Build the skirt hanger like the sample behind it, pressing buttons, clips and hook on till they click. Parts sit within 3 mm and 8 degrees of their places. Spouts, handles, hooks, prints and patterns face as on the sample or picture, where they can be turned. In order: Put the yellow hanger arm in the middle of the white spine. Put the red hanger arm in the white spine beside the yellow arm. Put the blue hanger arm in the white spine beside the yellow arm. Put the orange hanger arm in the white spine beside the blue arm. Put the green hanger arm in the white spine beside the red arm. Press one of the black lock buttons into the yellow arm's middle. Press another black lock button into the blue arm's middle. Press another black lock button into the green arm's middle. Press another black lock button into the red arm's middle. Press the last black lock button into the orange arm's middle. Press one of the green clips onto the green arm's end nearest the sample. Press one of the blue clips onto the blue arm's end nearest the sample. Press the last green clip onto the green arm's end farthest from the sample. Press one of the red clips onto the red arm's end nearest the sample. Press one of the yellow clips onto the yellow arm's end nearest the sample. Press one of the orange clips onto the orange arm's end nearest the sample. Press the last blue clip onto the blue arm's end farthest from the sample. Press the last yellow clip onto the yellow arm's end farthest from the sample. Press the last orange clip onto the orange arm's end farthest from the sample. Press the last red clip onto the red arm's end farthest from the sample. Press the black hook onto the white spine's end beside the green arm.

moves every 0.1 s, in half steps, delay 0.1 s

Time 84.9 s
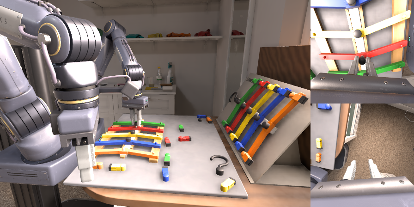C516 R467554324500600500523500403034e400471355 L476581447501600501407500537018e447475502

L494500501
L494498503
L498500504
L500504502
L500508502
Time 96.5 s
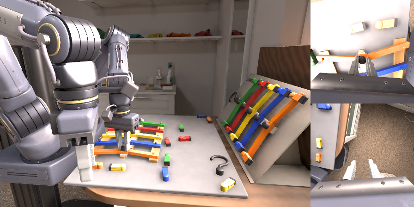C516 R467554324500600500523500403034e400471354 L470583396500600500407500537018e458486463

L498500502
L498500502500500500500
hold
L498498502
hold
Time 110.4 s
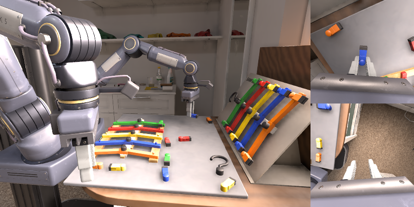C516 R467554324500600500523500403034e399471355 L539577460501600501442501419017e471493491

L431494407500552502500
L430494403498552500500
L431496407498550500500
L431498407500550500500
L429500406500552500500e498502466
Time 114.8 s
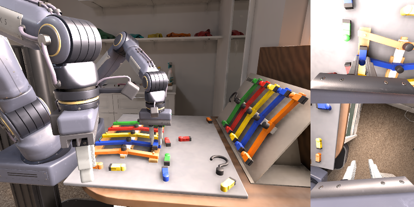C516 R468555324500600500523500403034e400471354 L499583404500600501401500512017e466493467

hold
hold
hold
L498496502
L498484502
L498470500
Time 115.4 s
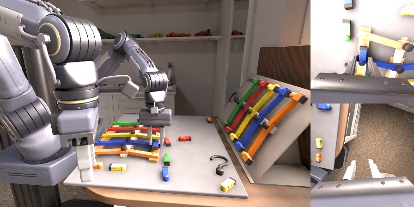C516 R467554324500600500523500403034e399471355 L499583404500600501401500512031e466492467

L503460494
L512460482500500500497
L526472461
L536488443498498500500
L534504444
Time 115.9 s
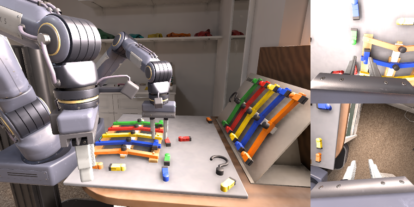C516 R467554324500600500523500403034e399471355 L503575398500600501401500512031e465493464

L527516457500498498500
L517520474
L507516487
L502508498
hold
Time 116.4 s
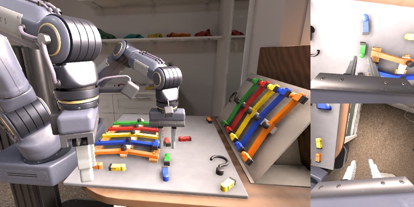C516 R467554324500600500523500403034e399471355 L508579389500600501401500511028e468502454

hold
hold
L498514502
L498530502
L498538502
L500536500498502500500
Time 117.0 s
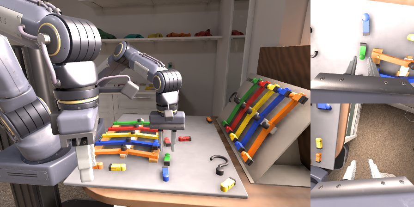C516 R467554324500600500523500403034e399471355 L508582389500600501401500511028e469504454

L500526500
L498518502
hold
L498502502
hold
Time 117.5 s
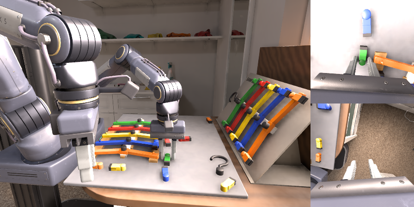C516 R467554324500600500523500403034e399471355 L509589389500600500401500512028e470506453

L498498502500500500472
hold
hold
hold
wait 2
L498492502
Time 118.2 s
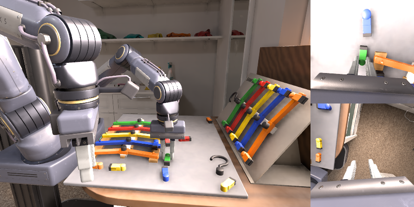C516 R467554324500600500523500403034e399471355 L509589389500600500401500512017e470506453

L498478502
L493464507
L484456518
L470452538
L453456560
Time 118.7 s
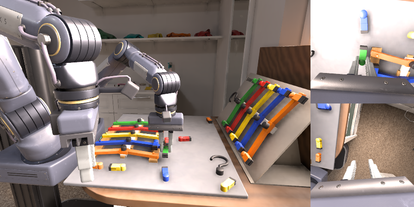C516 R467555324500600500523500403034e399471355 L507583390500600500401500512017e469502455

L440464575
L433472584
L433480584
L430484589
L430488589
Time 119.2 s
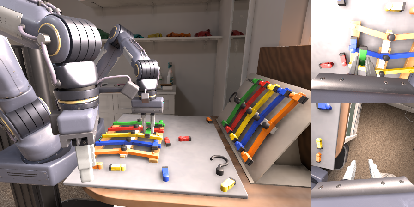C516 R467554324500600500523500403034e400471355 L490574412500600500401500512017e460484474

L430490589
L432494587500502500500
L430496587
L430500589
L430504589502500502500
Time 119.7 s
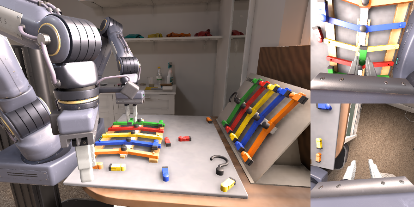C516 R467554324500600500523500403034e400471354 L473572433501600499401501512017e445473495

L432508589
L433510584
L438514576
L451518560500502500500
L465520544
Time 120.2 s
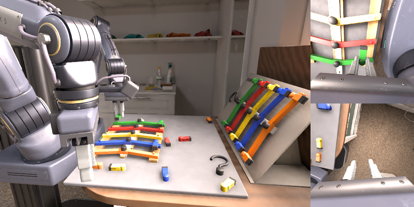C516 R467554324500600500523500403034e400471354 L454575457501600500401501513017e426468510

L481518524
L489514511
hold
L498500502
hold
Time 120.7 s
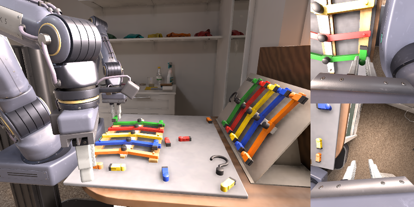C516 R467554324500600500523500403034e400471354 L450579462500600500401500513017e422468513

hold
L498502500
L500506500502498500500
L500510500
L498510498
L498508500
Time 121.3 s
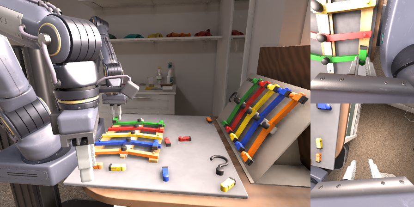C516 R467554324500600500523500403034e400471354 L451580462500600501401500512017e424468512

L498504504
L498502504
L500500500
L500500498
L498500498
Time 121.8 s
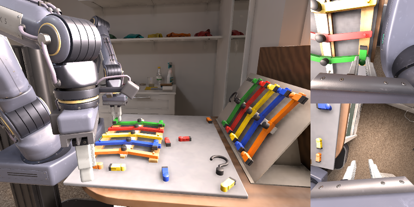C516 R467554324500600500523500403034e400471354 L451581462500600501401500512017e425468511

L496500498
L494500503
L496502504
L498504502
L500508500
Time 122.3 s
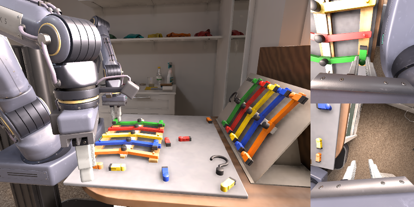C516 R467554324500600500523500403034e400471354 L450582462500600501401500512017e425468511

L500510500
L498510502
L498512502500500500500
L498516502
hold
